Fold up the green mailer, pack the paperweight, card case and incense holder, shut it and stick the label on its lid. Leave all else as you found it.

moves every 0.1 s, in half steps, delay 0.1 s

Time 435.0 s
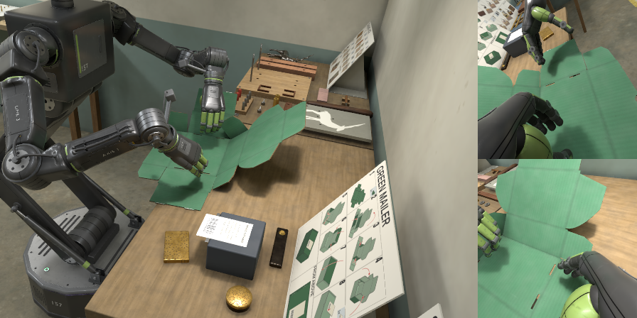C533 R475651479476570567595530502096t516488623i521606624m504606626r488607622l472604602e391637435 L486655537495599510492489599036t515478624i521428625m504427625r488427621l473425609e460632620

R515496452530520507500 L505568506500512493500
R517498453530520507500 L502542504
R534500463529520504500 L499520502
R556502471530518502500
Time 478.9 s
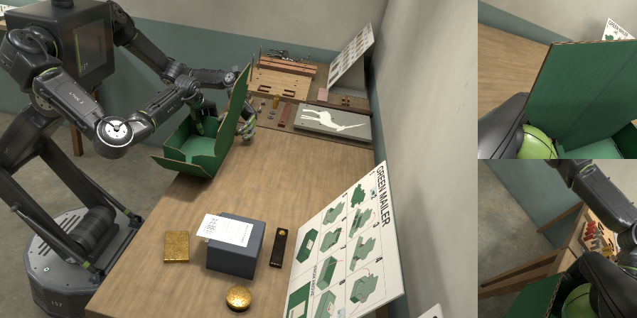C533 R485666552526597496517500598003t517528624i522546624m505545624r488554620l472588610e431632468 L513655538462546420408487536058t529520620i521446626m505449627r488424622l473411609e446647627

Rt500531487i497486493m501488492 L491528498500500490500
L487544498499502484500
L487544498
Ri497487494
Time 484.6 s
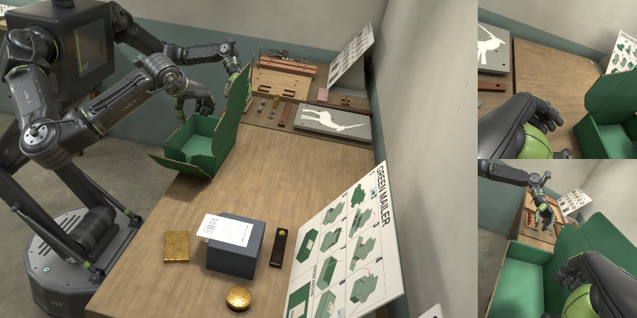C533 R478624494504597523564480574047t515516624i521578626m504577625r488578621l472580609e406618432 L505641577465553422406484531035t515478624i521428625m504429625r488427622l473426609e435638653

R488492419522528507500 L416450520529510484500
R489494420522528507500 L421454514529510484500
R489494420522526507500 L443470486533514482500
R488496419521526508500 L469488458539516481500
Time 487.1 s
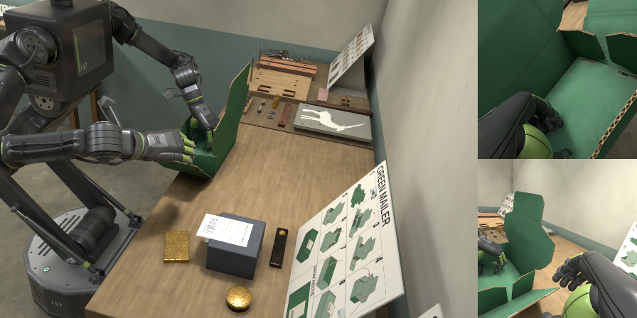C533 R471632453510581558591469528047t515516624i521578626m504577625r488578621l472580609e372618421 L484667530494600505419493558033t515478624i521431625m504429625r488427622l473426609e458635616

Li500494501
R498496503
R496494505 Li500493501m500498501
hold
R500498503 Li500492502
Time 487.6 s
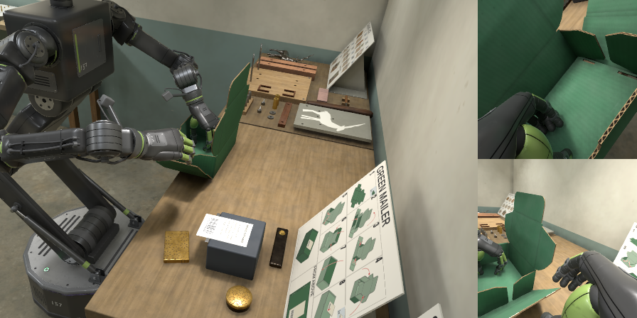C533 R470631453510581558591469528047t515516624i521578626m504577625r488578621l472580609e372617421 L483667530494600505419493558034t515478624i521430625m504428625r488427622l473426609e458635616

hold
Li500492502
Li500491502
L496518505m501498501
Li501490501
L496520505
hold
Li501489502m500498502
Li501488502
Lm499498502
Li501487502
R497504500
R472524494502510501500 Li501487502
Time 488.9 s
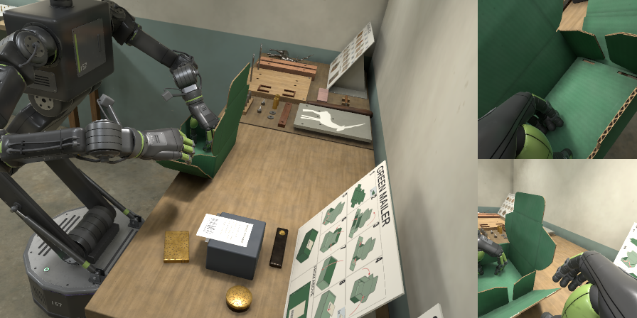C533 R470631453510581558591468528047t515516624i521578626m504577625r488578621l472580609e372617421 L483667530495600505419493558034t515478624i521430625m504428625r488427622l473426609e458635616

R448548487502518501500e412438485 Li501487502
R451564486505520504500e421438489 L495520506i501486502
R468574489511518505500
R486584492515516506500 Li501486501
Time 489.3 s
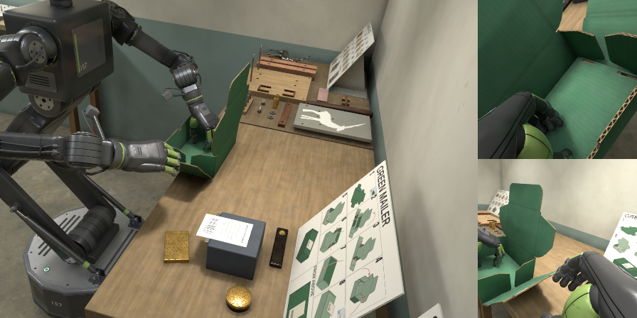C533 R462640451516580558594469517047t515516624i521578626m504577625r488578621l472580609e358608419 L483667530495600504419493558035t515478624i521429626m504428626r488427622l473426609e458636616

R495582496517514507500
R507542528511508505500
R519496559503500500500 Li501486501
R524470565495488489500
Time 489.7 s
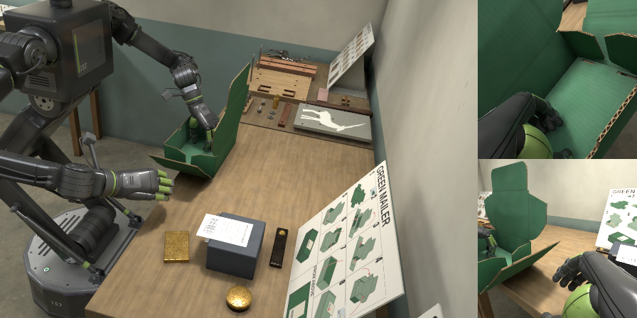C533 R461655454519574565596472505047t515516624i521578626m504577625r488578621l472580609e356615421 L483667530495600504419493558035t515478624i521429625m504428626r488427622l473426609e458636617

R523464554493478480500 Li501486501m500499501
R525464548492470474500
R526464549491466471500e545544513
R528464553490466470500
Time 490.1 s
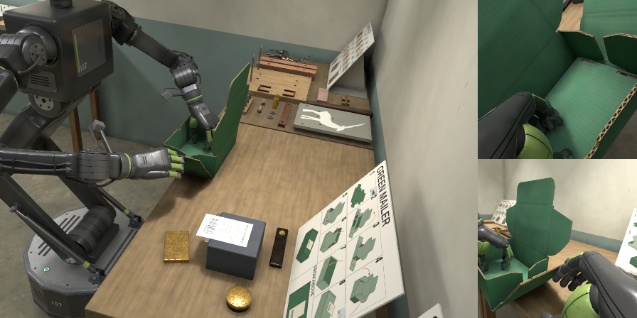C533 R466647466519574564587458524047t515516624i521578626m504577625r488578621l472580609e364623424 L483667530495600504419493558036t515478624i521428625m504427626r488427622l473426609e458636617

R529466556488466472500 Lm500500501
R529474556487464473500
R528482553487464473500
R525488551487466473500i500500499
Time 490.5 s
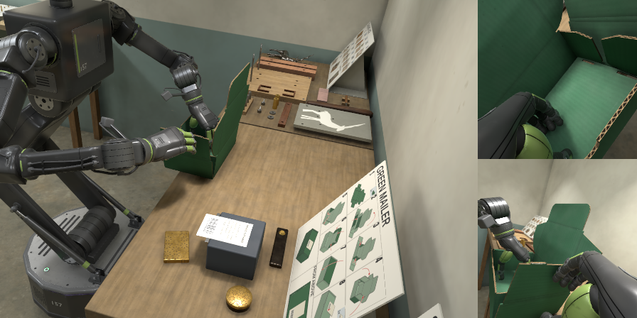C533 R471641478517576562567444550046t515516624i521577626m504577625r488578621l472580609e378632428 L483667530495600504419493558035t515478624i521428625m504428626r488427622l473426609e458636616

R521492550485466474500
R511496550481466476500 Lm499500500
R502500548475468479500
R499506549469474488500
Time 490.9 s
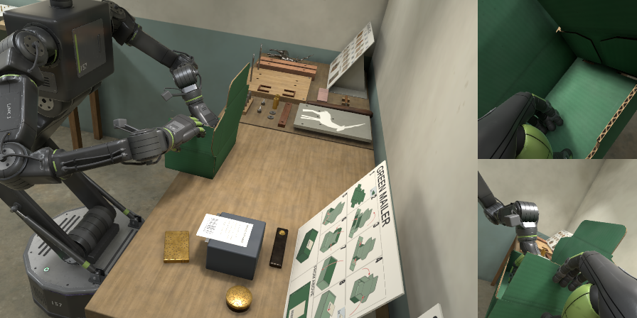C533 R475640488517581556540442572046t515516624i521576625m504577625r488578621l472580609e390634433 L483667530495600504419493558035t515478624i521428625m504428625r488427622l473426609e458636616

R502512548465480497500i500502501
R506522542461488506500i501503501
R508528533459496512500 Lm501499500
R507530520458500514500
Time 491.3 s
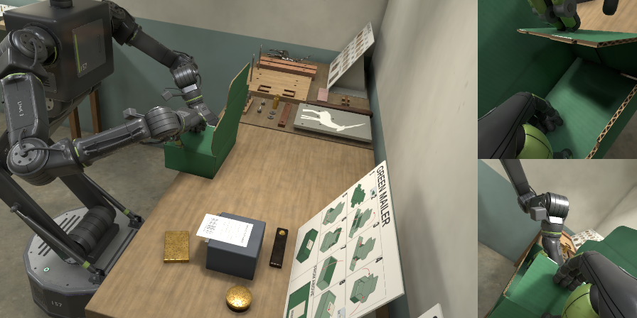C533 R475643496512592537529461587046t515516624i521576625m504577625r488578621l472580609e398631434 L483667530495600504419493558035t515478624i521428625m503428625r488427622l473426609e458636616

R507532508461502513500i500502500
R512540501471502509500 Lm500500501
R516548499481500506500i500499500
R514552498485500504500
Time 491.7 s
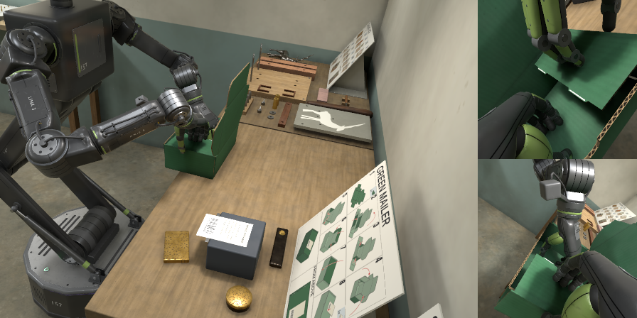C533 R477652497503600509532491594047t515516624i521579625m504578625r488578621l472580609e408627438 L483667530495600504419493558036t515478624i521427625m504428625r488427622l473426609e458636617

R511550498488500503500 Li500488502
R506548499492500504500
R503542500493500502500m500499500e498506503
R500528500
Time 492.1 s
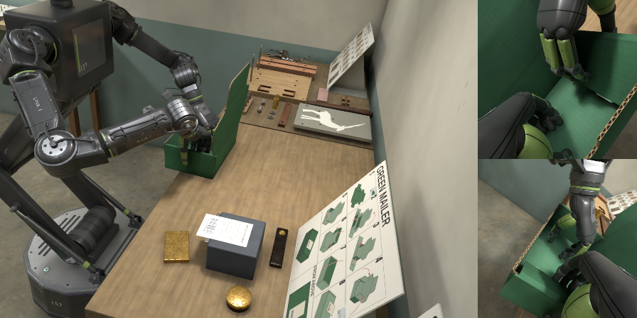C533 R478663497500600501531499595047t515516624i521578625m504578625r488578621l472580609e409629440 L483667530495600504419493559035t515478624i521428626m504428626r488427622l473426609e458636616

Ri499499500m500498500
hold
Li500487501
Rt500505500m500500501r500495500l500495500 Lm500500499
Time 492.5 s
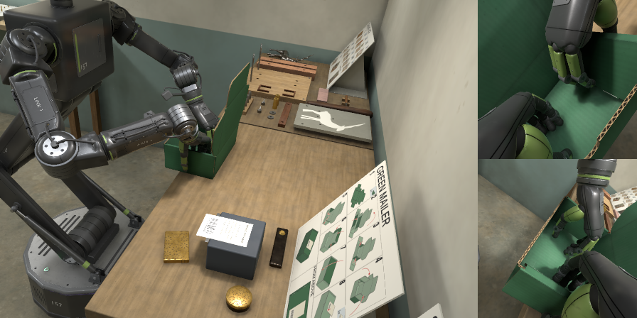C533 R478665497500600500531500595047t515516624i521577625m504577625r488578621l472580609e409629440 L483667530495600504419493559035t515478624i521428626m504428626r488427622l473426609e458636617

R500500497497500500500m500501500
R499502494496498502500r500495500l500496500
R500504493496498502500t500504500r500501500l500495500 Li500487500
R501504496494498501500r500501500l500495500
